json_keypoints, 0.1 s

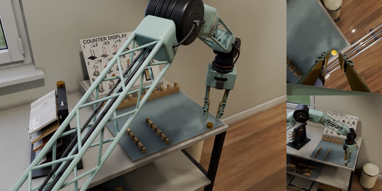R 391 -900 87, 0 1 -100, -71 -71 -1, 40. Base. Camera -311 -94 809, 73 -44 -53, -50 -86 2
{"arm": {"points": [391.0, -902.0, 206.7, 412.6, -879.2, 87.0, 370.3, -921.5, 86.3]}, "base": [0.0, 0.0, 0.000]}

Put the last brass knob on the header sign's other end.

{"arm": {"points": [392.4, -899.3, 202.5, 414.1, -878.3, 82.5, 371.7, -920.6, 82.4]}}
